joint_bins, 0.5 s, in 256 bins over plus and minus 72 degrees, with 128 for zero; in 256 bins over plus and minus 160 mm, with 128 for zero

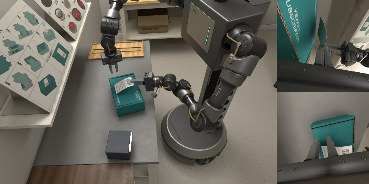R joints 105 13 -117 86 -67 16 77, 571 -132 159, 0 0 -100, -100 6 0, 20. L joints 30 17 -91 114 61 -34 -81, 490 -31 131, 87 -48 -9, 8 -4 100, 0. Torso joints 753. Base. Camera 677 764 943, -17 -65 -74, -95 32 -6

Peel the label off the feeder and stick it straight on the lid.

128 128 128 128 128 128 128 47 128 125 128 125 128 128 128 0 128 128 128 128
